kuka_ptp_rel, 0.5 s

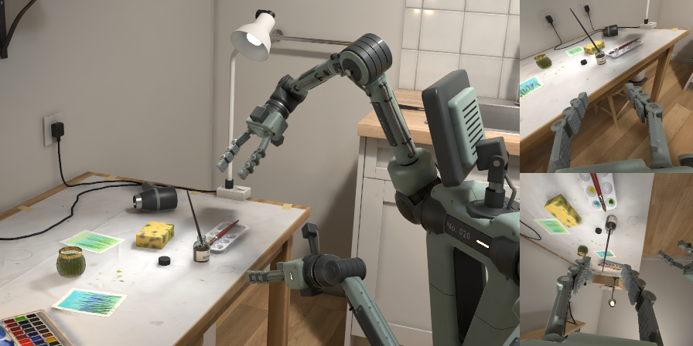R joints 153 -1 101 113 74 88 58, 417 -485 210, 70 26 -66, -34 94 0, 60. L joints 51 15 -59 119 -127 54 8, 444 -223 62, 20 -91 -37, -98 -22 0, 70. Torso joints 169. Camera 1093 1135 752, -40 -87 -30, -91 41 3

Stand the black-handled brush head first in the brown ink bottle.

END
